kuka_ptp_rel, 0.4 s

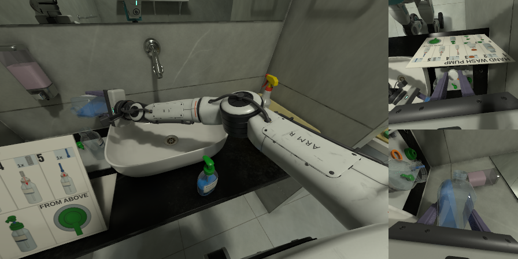R joints 88 -7 -107 51 -41 -10 -112, 692 248 189, 63 77 -11, 30 -11 95, 72. L joints 137 53 -116 83 -65 107 34, 454 363 283, 0 0 -100, -11 99 0, 31. Torso joints 240. Base. Camera 151 -22 458, 72 -19 -67, -26 -97 0

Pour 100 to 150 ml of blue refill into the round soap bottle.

R: PTP_REL {A1 -0.64, A2 -0.11, A3 0.78, A4 -0.44, A5 -1.44, A6 0.10, A7 -0.13}
R: GRIP(62.1)
L: GRIP(0.9)
